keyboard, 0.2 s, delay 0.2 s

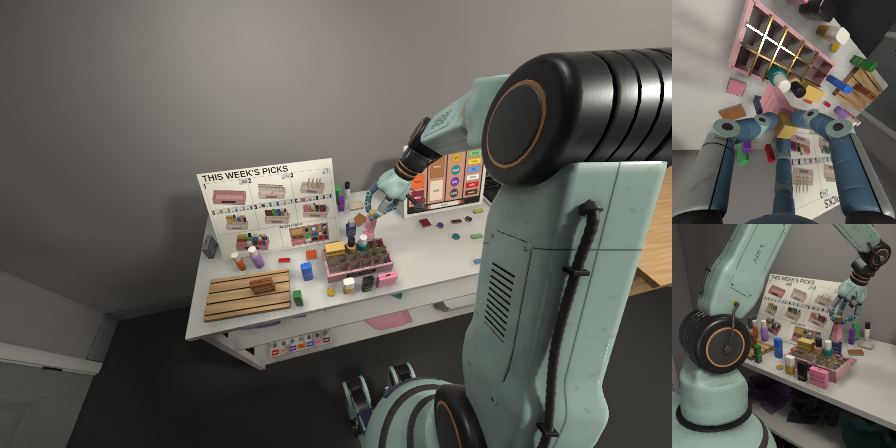R 114 501 461, -41 91 -8, -89 -41 -19, 18, tips 0 -17 146, 16 8 146, -15 8 147. Base. Camera 693, 0 77 64, 100 0 0

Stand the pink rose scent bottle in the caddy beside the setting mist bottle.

> d2 s2 x15
